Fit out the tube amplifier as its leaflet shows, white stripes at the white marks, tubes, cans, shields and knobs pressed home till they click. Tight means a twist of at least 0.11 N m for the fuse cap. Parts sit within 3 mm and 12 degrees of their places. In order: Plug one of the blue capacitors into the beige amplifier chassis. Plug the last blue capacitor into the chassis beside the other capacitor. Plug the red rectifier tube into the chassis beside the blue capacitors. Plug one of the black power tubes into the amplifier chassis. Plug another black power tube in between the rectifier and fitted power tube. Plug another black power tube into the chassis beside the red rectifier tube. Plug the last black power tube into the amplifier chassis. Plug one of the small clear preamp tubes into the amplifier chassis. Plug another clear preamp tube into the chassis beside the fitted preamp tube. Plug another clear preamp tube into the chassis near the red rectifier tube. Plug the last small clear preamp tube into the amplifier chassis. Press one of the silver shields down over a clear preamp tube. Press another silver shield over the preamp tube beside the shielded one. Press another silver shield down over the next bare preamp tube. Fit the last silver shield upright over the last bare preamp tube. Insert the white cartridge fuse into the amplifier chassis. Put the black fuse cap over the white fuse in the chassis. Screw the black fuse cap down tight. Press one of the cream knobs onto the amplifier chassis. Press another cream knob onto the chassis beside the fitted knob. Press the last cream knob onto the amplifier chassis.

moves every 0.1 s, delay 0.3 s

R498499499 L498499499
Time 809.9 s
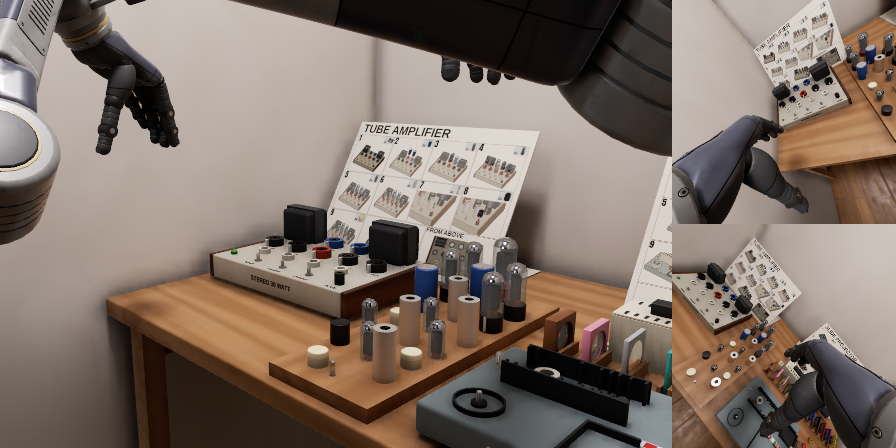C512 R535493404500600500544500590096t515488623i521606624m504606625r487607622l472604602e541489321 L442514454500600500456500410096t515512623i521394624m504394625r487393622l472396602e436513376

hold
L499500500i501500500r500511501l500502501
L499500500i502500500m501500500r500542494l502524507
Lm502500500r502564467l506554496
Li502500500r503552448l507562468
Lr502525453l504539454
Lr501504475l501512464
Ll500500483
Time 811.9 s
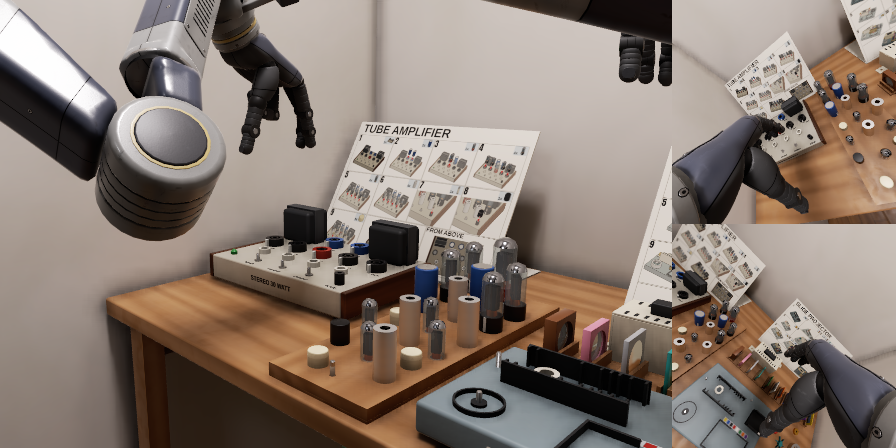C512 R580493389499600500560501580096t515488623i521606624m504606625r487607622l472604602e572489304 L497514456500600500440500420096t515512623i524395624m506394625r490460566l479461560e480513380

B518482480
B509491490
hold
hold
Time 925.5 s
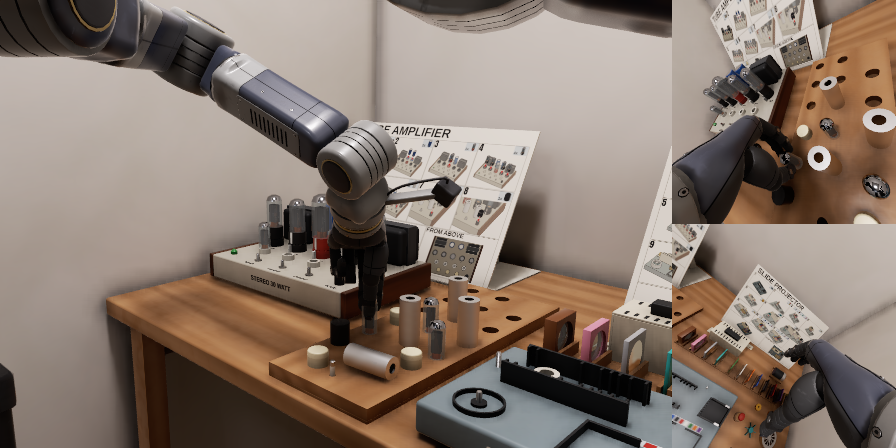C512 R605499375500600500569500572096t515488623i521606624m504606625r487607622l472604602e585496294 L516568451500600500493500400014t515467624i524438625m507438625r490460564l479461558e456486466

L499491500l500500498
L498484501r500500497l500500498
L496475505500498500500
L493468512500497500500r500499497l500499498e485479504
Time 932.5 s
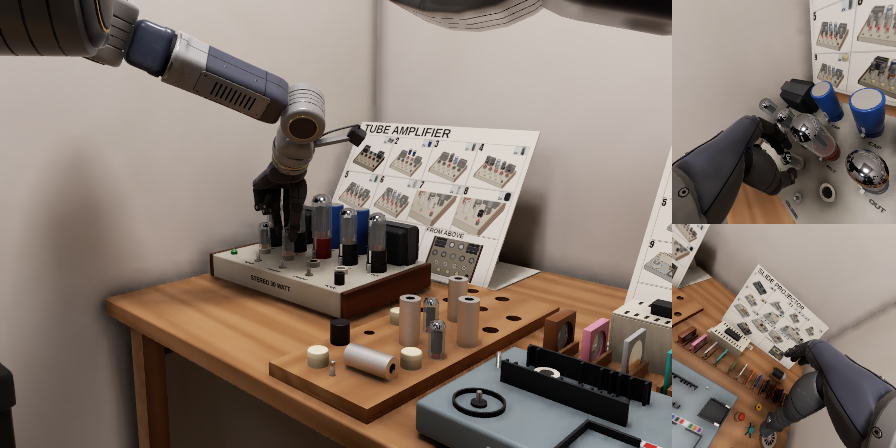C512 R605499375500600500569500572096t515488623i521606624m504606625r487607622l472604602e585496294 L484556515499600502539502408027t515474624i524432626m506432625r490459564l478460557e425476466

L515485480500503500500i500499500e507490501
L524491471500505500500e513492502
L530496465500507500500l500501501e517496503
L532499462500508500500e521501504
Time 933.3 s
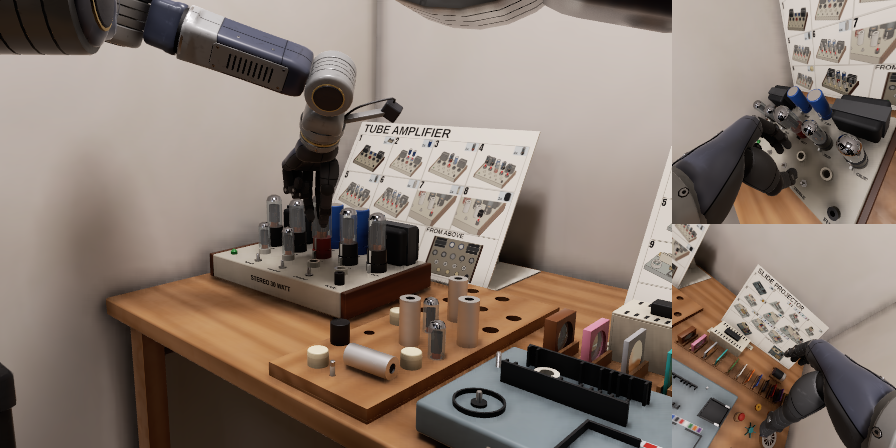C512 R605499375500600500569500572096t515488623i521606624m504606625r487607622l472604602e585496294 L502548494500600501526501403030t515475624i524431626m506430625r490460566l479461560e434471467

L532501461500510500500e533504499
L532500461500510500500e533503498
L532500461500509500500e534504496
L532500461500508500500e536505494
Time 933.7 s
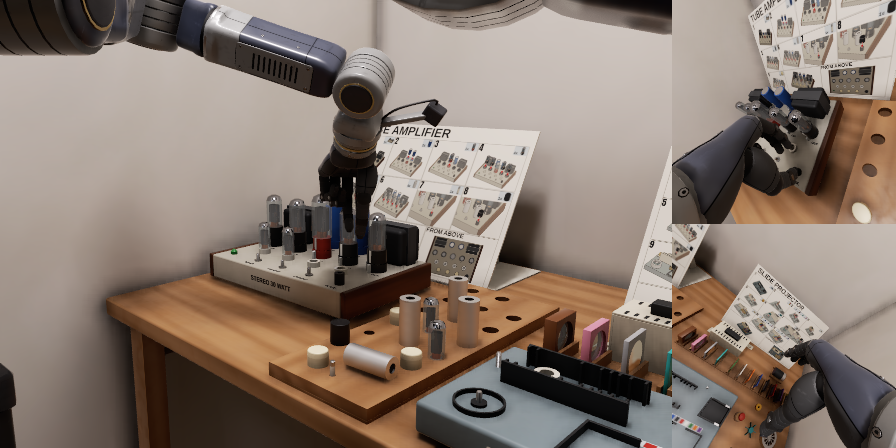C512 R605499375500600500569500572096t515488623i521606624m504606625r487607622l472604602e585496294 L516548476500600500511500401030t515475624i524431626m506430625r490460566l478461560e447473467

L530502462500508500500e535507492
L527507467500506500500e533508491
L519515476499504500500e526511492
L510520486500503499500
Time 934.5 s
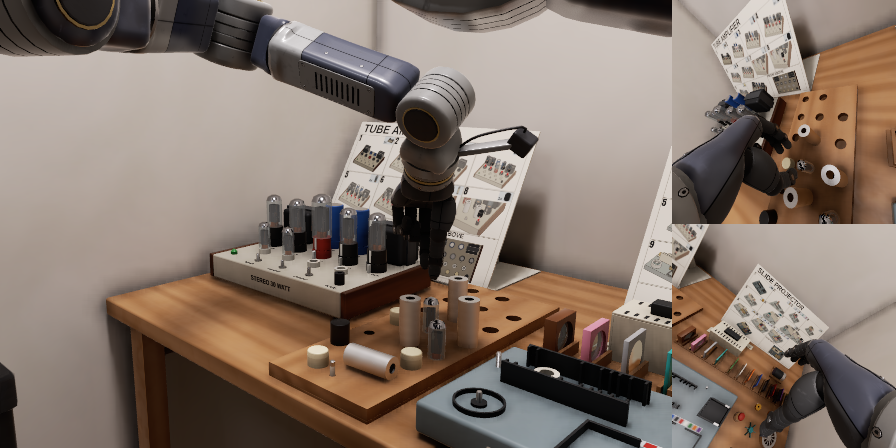C512 R605499375500600500569500572096t515488623i521606624m504606625r487607622l472604602e585496294 L537556452500600501493501400030t515475624i524431626m506430625r490460566l478461560e471480462

hold
hold
hold
hold
L498499500
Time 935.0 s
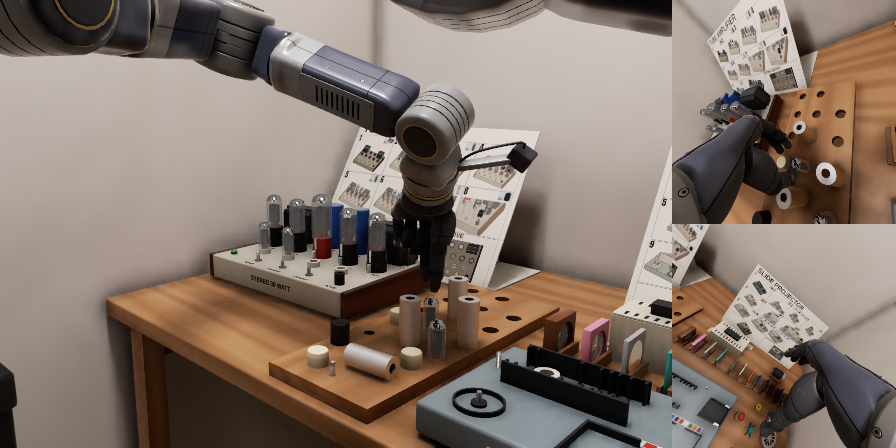C512 R605499375500600500569500572096t515488623i521606624m504606625r487607622l472604602e585496294 L537558452500600501493501400030t515475624i524431626m506430625r490460566l478461560e471482461

hold
L498499501
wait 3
L498506499
L498513499
L499517499e503509498
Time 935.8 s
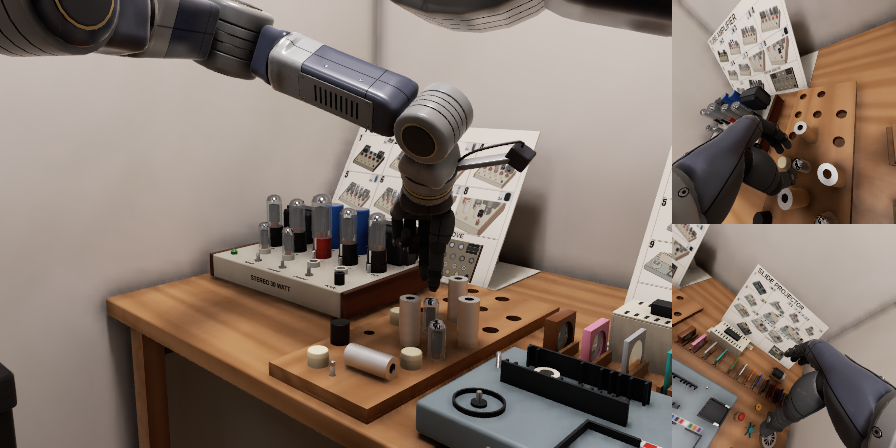C512 R605499375500600500569500572096t515488623i521606624m504606625r487607622l472604602e585496294 L537558452500600501493501400030t515475624i524431626m506430625r490460566l478461560e470481462

L499518500e505508497
L499514500
L498510500
L498505500
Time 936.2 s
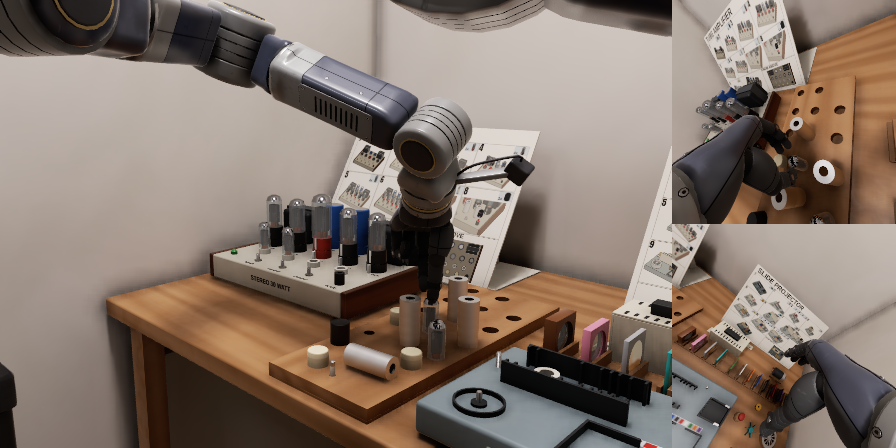C512 R605499375500600500569500572096t515488623i521606624m504606625r487607622l472604602e585496294 L537564452500600501493501400030t515475624i524431626m506430625r490460566l478461560e472485461

hold
hold
Lt500496500i500506500m500505500
hold
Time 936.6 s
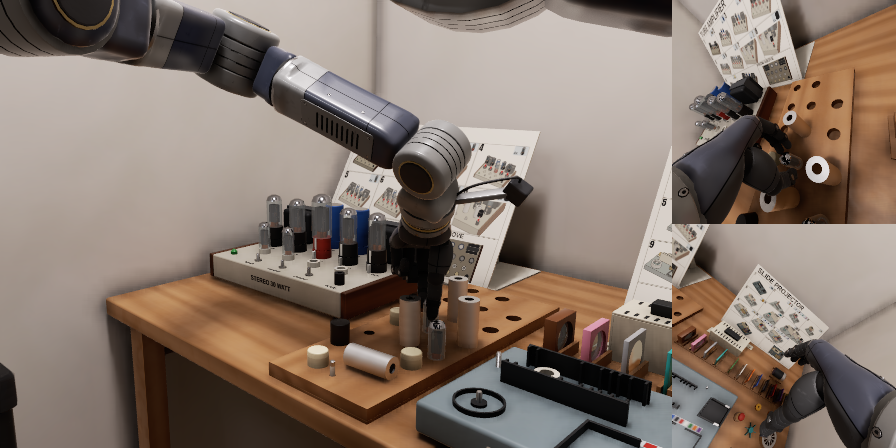C512 R605499375500600500569500572096t515488623i521606624m504606625r487607622l472604602e585496294 L536568452500600501493501400030t515475624i524431626m506430625r490460566l478461560e472487461

Li500506500m500505500
Lt500497501i500506500m500505500
Lt500497501i500506500m500505500
Lt500496500i500506500m500505500
Lt500499500i499501500m500505500
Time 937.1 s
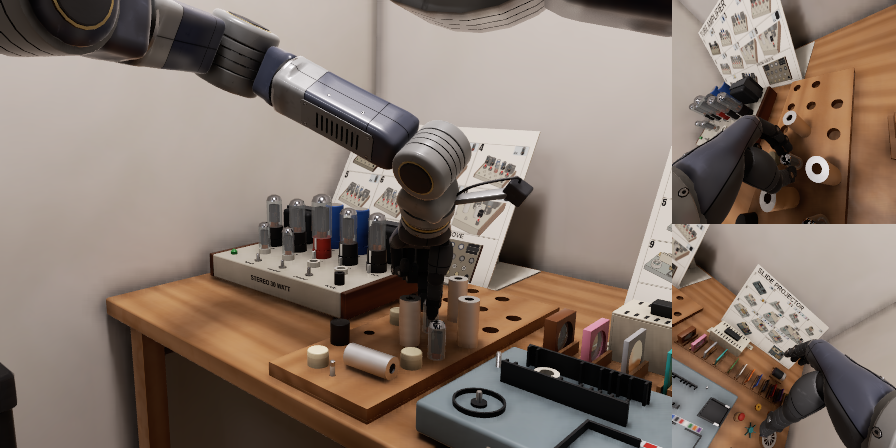C512 R605499375500600500569500572096t515488623i521606624m504606625r487607622l472604602e585496294 L536568452500600501493501400020t515471624i524437626m506436625r490460566l478461560e472487461

Lt500497499i499503499m500501499
Lt501492498i499504498m500502498r500500499l500499499
Lt501487497i499507498m500503498r500500497l501499498
Lt501489497i499506498l501499497
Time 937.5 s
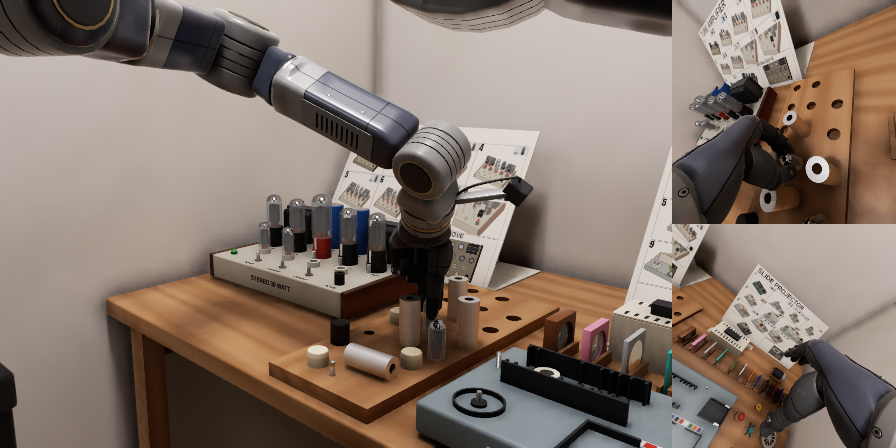C512 R605499375500600500569500572096t515488623i521606624m504606625r487607622l472604602e585496294 L536568452500600501493501400016t515471625i524440626m506440626r490460566l478461560e472487461

L499499500r500500497
L499495500r500500497l501500498
L499489500m499504498r500500497l500500498
L497482502500499500500
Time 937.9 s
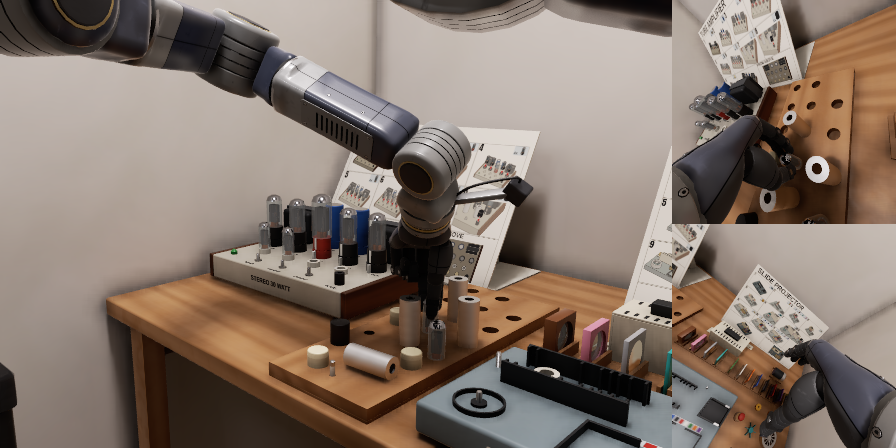C512 R605499375500600500569500572096t515488623i521606624m504606625r487607622l472604602e585496294 L536568452500600501493501400014t515469625i524441626m507440625r490459564l479460557e472487461

L493474507500498500500r500500497l500500498e491485505
L487472514499495500500e485482507
L479475525500492500500r500499497l500499498e477484509
L473483533500490500500t501489497r500499497l500499498e473488509
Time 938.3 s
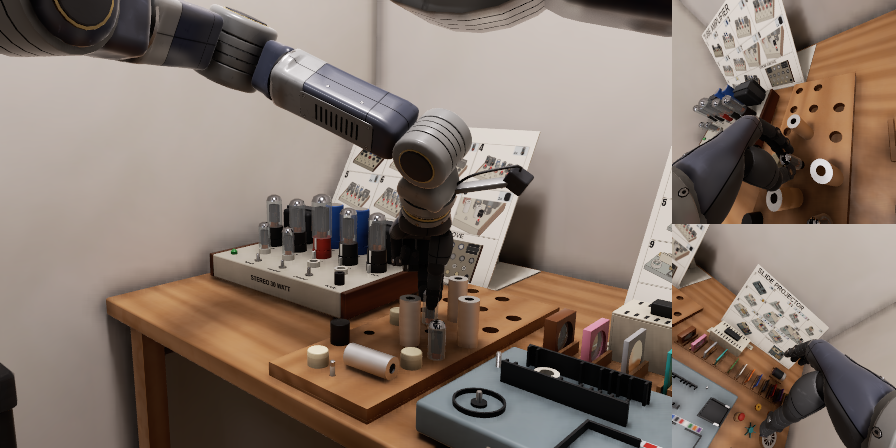C512 R605499375500600500569500572096t515488623i521606624m504606625r487607622l472604602e585495294 L536562453500600501494501400014t515469624i524441626m506440625r490460561l479460555e470482462

L469490537500488500500i499507498l500499498e469491508
L468496538500487500500m500504499r500499498e472496506
L469499538500487500500e472498505
L469499538500486500500e475498503
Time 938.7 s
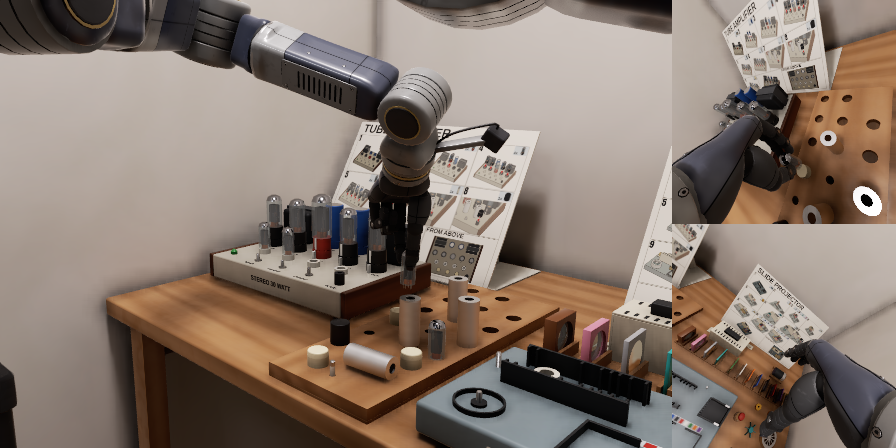C512 R605499375500600500569500572096t515488623i521606624m504606625r487607622l472604602e585496294 L527553465500600500507500400014t514469624i524441626m506440625r490459557l478459552e458477466

L468499539500486500500t502489497r499498499l500499499e476499502
L468499538500487500500e479500501
L469499538501488500500e481501501
L471501535501489501500e484500499
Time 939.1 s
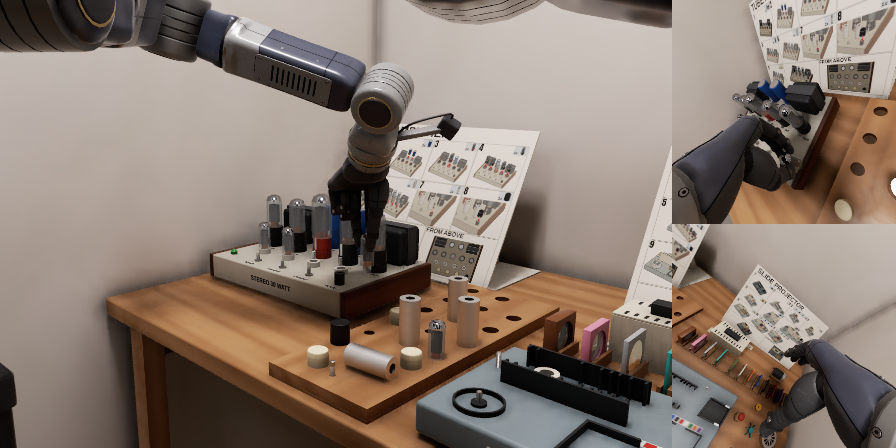C512 R605500375500600500569500572096t515488623i521606624m504606625r487607622l472604602e585496294 L513552482500600500528500404013t514469624i524441626m506440625r490458556l478459552e445476468

L474502531500491500500e489502500
L480503523500494500500e490504500
L487505514501497500500e497503499
L493506506m500505498
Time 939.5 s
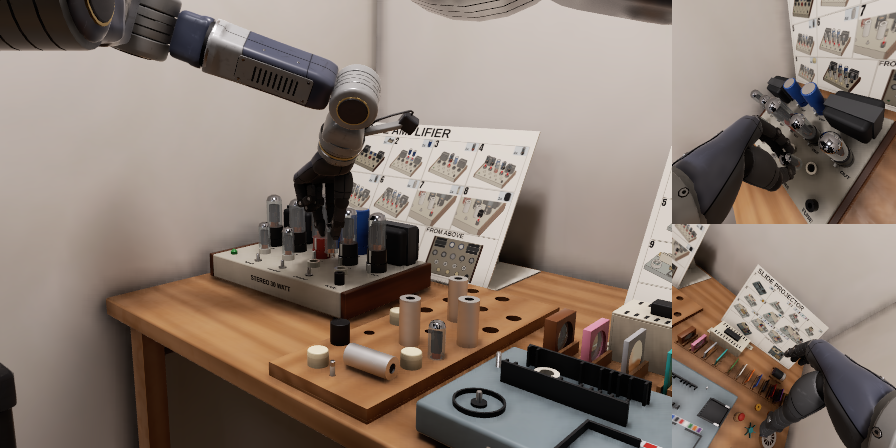C512 R605500375500600500569500573096t515488623i521606624m504606625r487607622l472604602e585496294 L500553499500600500545500411013t514469624i524441626m506440625r489457556l478458551e437476468

L498501502500499500500t503489497
hold
hold
L499500499
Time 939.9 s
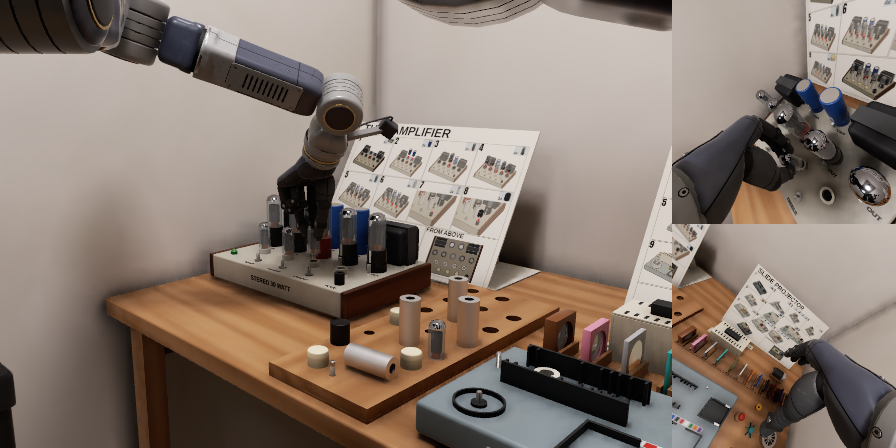C512 R605499375500600500569500572096t515488623i521606624m504606625r487607622l472604602e585495294 L495555505500600500548500413013t514469624i524441626m506440625r489457556l478458551e436477467

hold
hold
Lt501488497i498508497
L500500499
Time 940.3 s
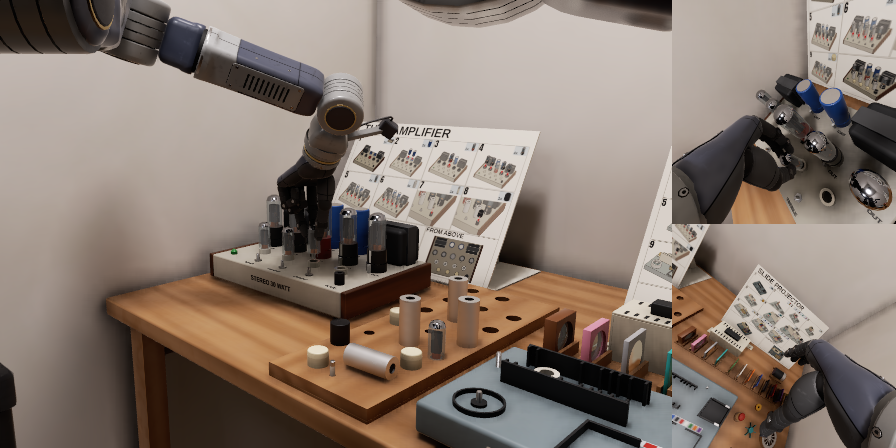C512 R605499375500600500569500572096t515488623i521606624m504606625r487607622l472604602e585495294 L495555505500600500549500413013t515469624i525441626m506440625r489457556l478458551e436477467

Lt501487497
hold
L499499499
Lt502487496
L498500499501500500500
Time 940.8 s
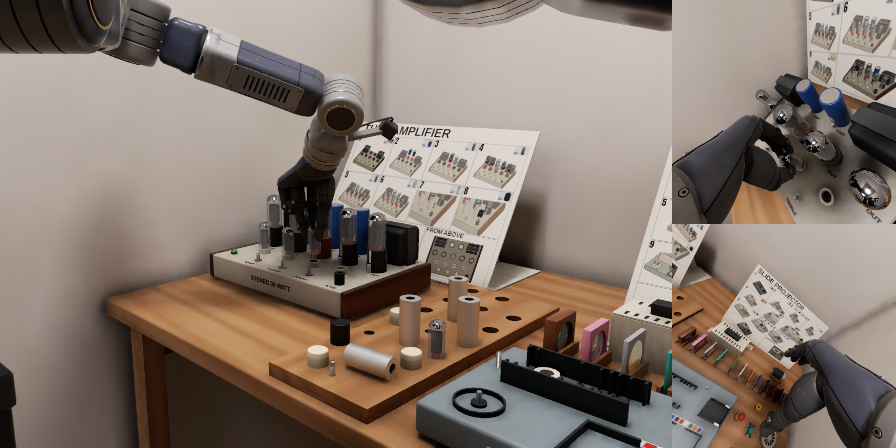C512 R605499375500600500569500572096t515488623i521606624m504606625r487607622l472604602e585495294 L496555505500600500549500413013t514469625i524441626m506440625r489457556l478458551e436477467

L498501499502500499500
L499502499
L499502499
L499504499
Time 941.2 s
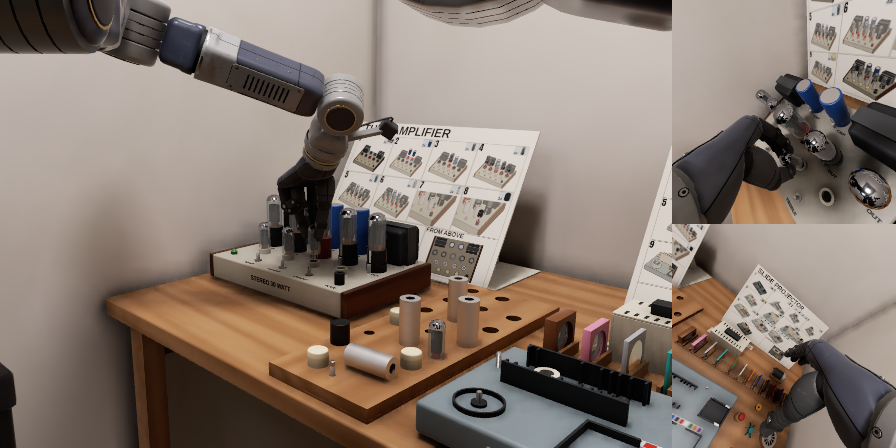C512 R605499375500600500569500572096t515488623i521606624m504606625r487607622l472604602e585495294 L495555505500600501549501413013t515469625i524441626m506440625r489457556l478458551e436477467

L499506500
hold
hold
hold
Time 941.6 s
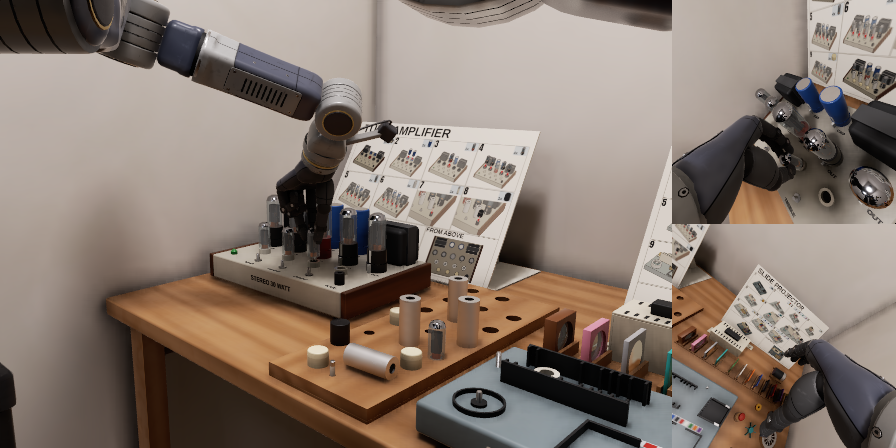C512 R605499375500600500569500572096t515488623i521606624m504606625r487607622l472604602e585495294 L495557505500600502549501413013t515469625i524441626m506440625r489457556l478458551e436479467

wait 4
Lt503480493i498511496m500508496r500501501l501500501
L500500499t504473489i497515494m500512494
L500503499t504472489
L499507499r500499500
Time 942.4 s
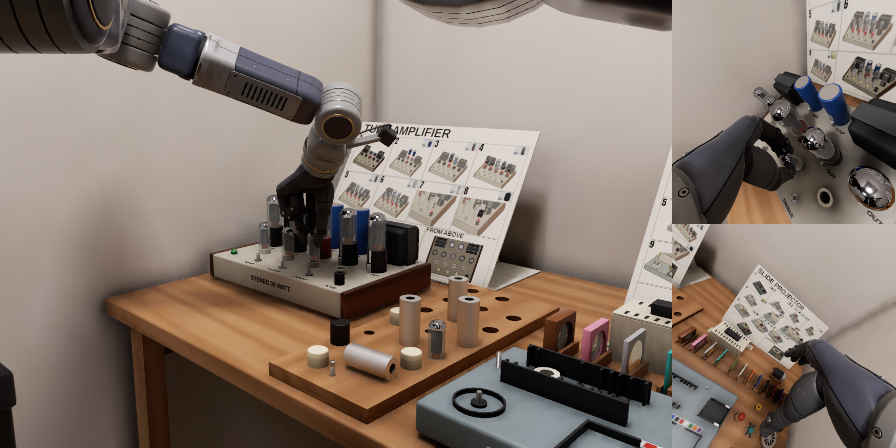C512 R605499375500600500569500572096t515488623i521606624m504606625r487607622l472604602e585495294 L495557505500600502549501413013t515469624i524441626m506440625r490457556l478458551e436479467

L499509499t503480494i497512496m499509496r500499499l500500499
L499511499t504478493i497513496m498510496
L499511499t504475491i496514495m498511495
Lt504472489m499512495
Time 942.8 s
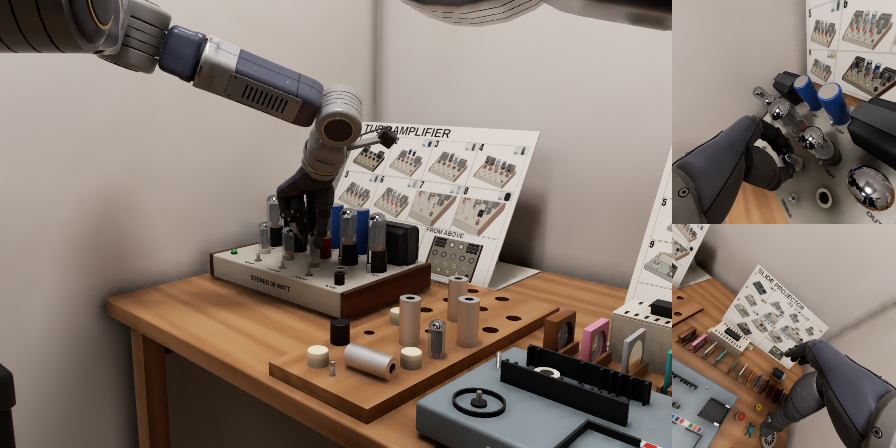C512 R605499375500600500569500572096t515488623i521606624m504606625r487607622l472604602e585495294 L495558505501600503549502413012t515468624i525442625m507440625r490457556l478458551e436480467

hold
hold
L498506499i498514494
L498501499
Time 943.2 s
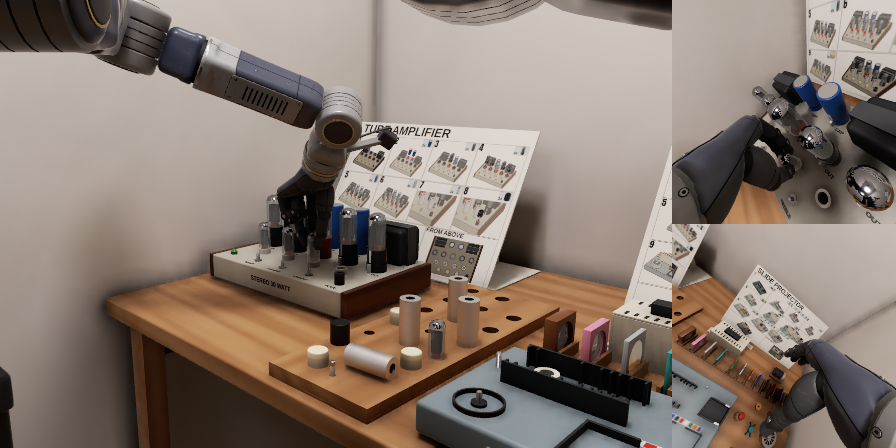C512 R605499375500600500569500573096t515488623i521606624m504606625r487607622l472604602e585495294 L496559505501600503549502413012t513468624i523442626m506441625r490457556l478458551e436480467

L499498499
Re501500500 L499496499e501494500
L499495499
hold
hold
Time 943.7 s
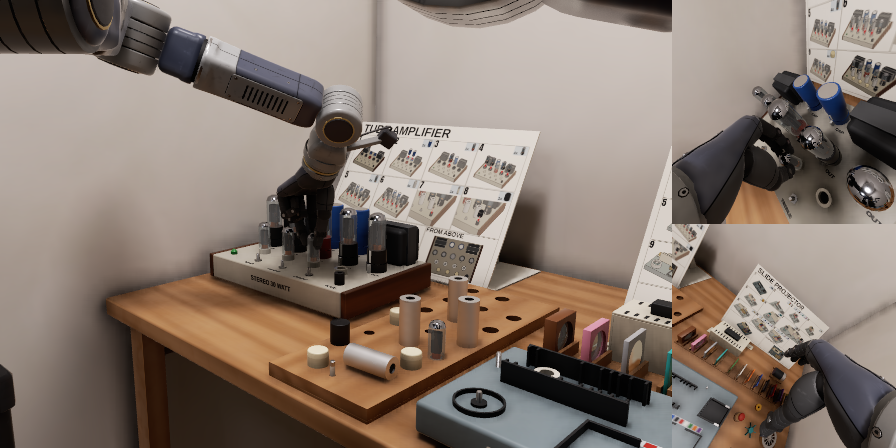C512 R605499375500600500569500573096t515488623i521606624m504606625r487607622l472604602e585496294 L496558505500600501549501413012t514468624i524442626m506441625r490457556l478458551e436479467

hold
Lt503479493i497511496m500510496
Lt501493498i499504499m500503499
L499496499t500501500i500499500m500499500
Lt500502500i500498500m500498500
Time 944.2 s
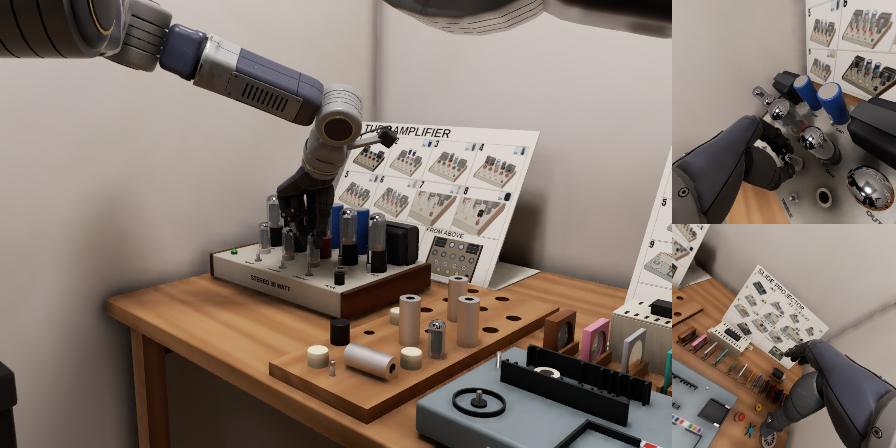C512 R605499375500600500569500572096t515488623i521606624m504606625r487607622l472604602e585495294 L495558505500600502549501413012t514468624i524442626m506440625r490457556l478458551e436478468

Lt500503500i500497500m500497500
Lt500503500i500496500m500496500
Lt501505500i500492500m500494500r500502504l500502504
Lt501503500i499494500r500501503l500501503
Lt501501500r500502507l501502506
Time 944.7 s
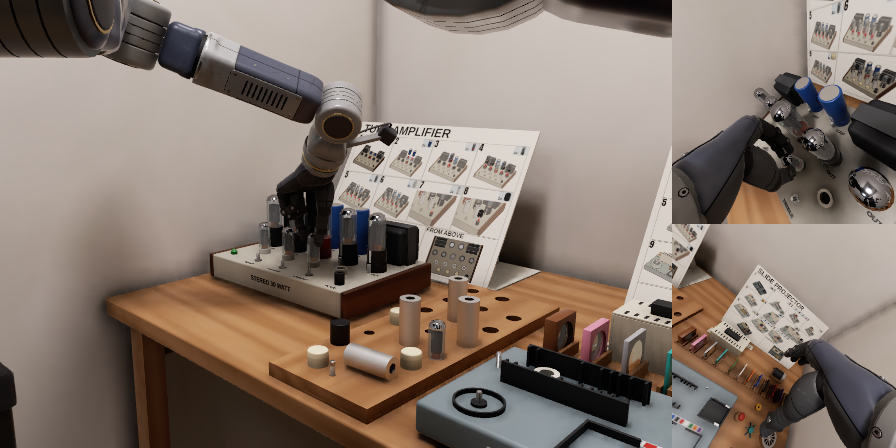C512 R605499375500600500569500572096t515488623i521606624m504606625r487607622l472604602e585495294 L495557505501600502549501413018t514472625i524439626m506438626r490457556l478458551e436478467

Lr500500504
L499498499r500500504l500500503
L499492499499500500500r500500502l500500502
L500485499498500501500t500501500i500499500m500498500r500500502
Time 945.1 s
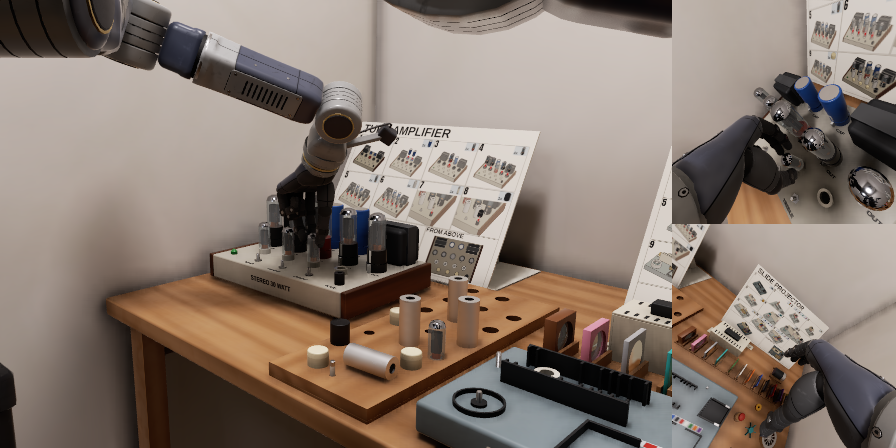C512 R605499375500600500569500573096t515488623i521606624m504606625r487607622l472604602e585495294 L495557505501600502549501413028t515475625i524432626m506432626r490459561l478460555e436478467

L502480495499502501500l501501502
L505479489500504500500r500500502
L511485477500507500500r500501501e504491500
L517492467500511500500r500501501e507491500
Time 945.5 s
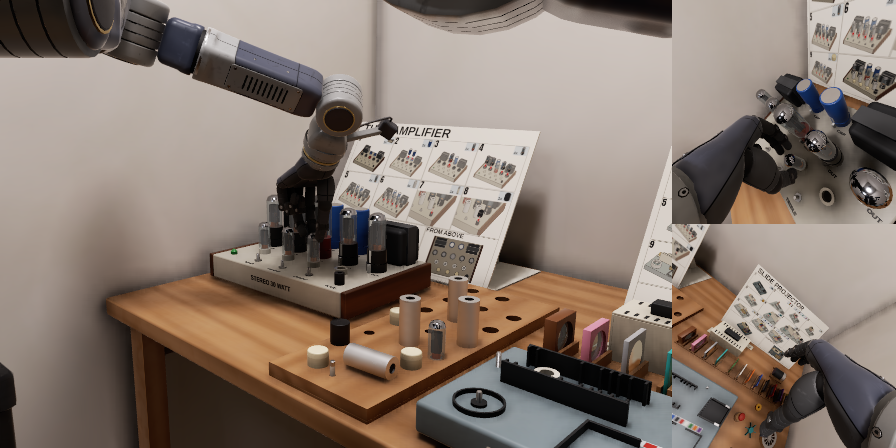C512 R605499375500600500569500572096t515488623i521606624m504606625r487607622l472604602e585495294 L496553504500600500549500413028t515475625i524432626m506431626r490459564l478460558e435475467

L521497461500515500500
L522499458500517500500
L522499460500518500500e511498501
L520500462500518500500e514496500
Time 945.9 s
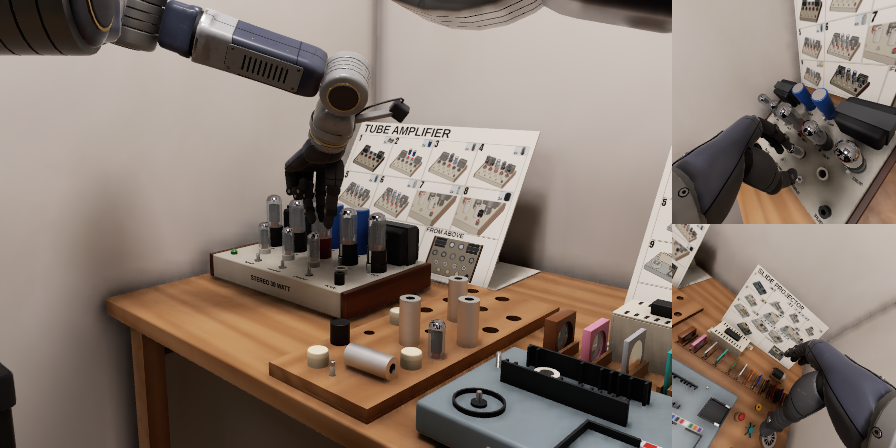C512 R605499375500600500569500572096t515488623i521606624m504606625r487607622l472604602e585496294 L502547493500600500536500407030t515475625i524431626m506430626r490459566l479461559e437472467

L519500463500518500500
L519500464499518500500
L519499465499517500500
L518500464500517499500e517498499
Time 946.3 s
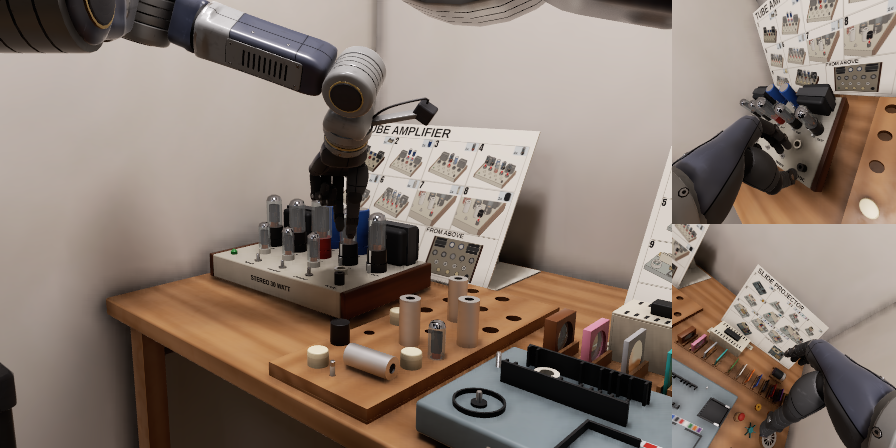C512 R605500375500600500569500572096t515488623i521606624m504606625r487607622l472604602e585496294 L511547476500600501509501400030t515475625i524431626m506430626r490460566l479461559e443471467

L518499464500518499500
L519499463499518500500
L521500461499518500500e522503497
L522500460500517500500e526501496
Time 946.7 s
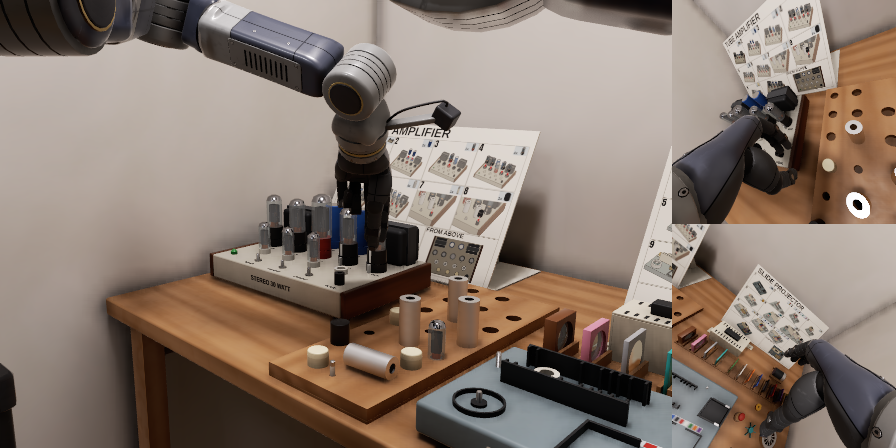C512 R605499375500600500569500572096t515488623i521606624m504606625r487607622l472604602e585495294 L520547460500600501482501402030t515475625i524431626m506430626r490460566l479461559e450471467

L521503460500516500500e530503493
L520508462500514500500e529506493
L514515472500510499500
L507520484500506499500
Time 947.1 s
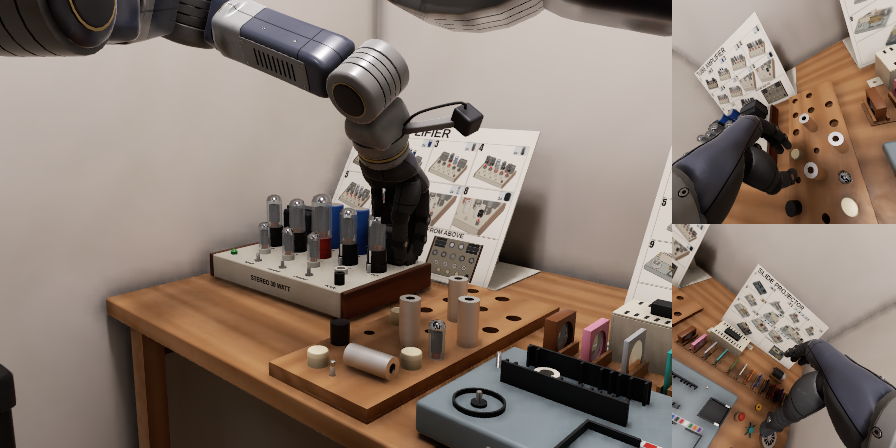C512 R605499375500600500569500572096t515488623i521606624m504606625r487607622l472604602e585495294 L530547442500600500456500410030t515475625i524431626m506430626r490460566l479461559e462472465

L502520493
L499516499
L498508500
hold
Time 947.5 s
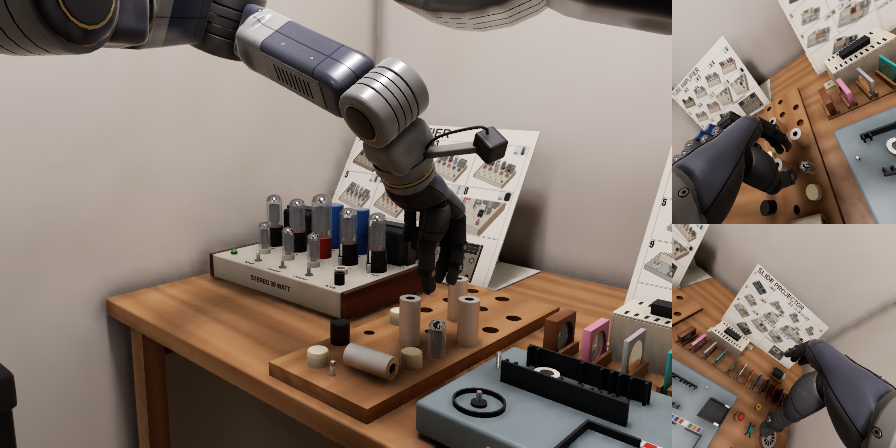C512 R605499375500600500569500572096t515488623i521606624m504606625r487607622l472604602e585495294 L536555432500600501444500417030t515475625i524431626m506430626r490460566l479461559e469478462

hold
L499500500
L499501500
L499506500
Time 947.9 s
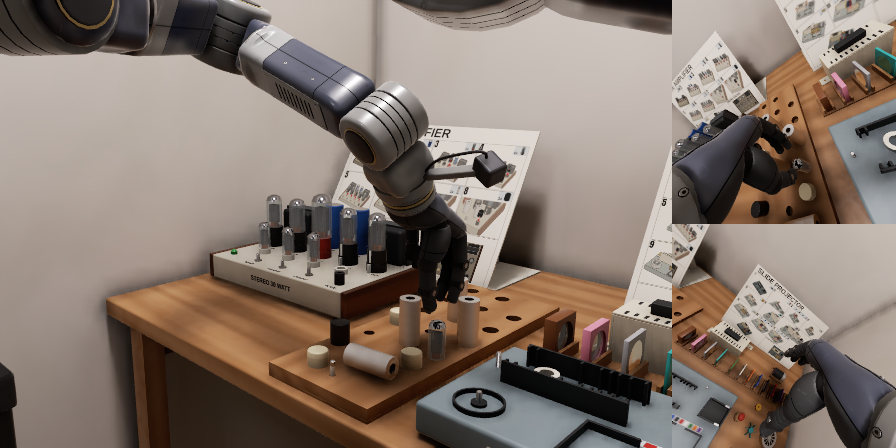C512 R605499375500600500569500572096t515488623i521606624m504606625r487607622l472604602e585495294 L535558431500600501445501417030t515475625i524431626m506430626r490460566l479461559e469480462

L498512500e501505500
L498516500e504506498
L499517501500500500500
L499514500
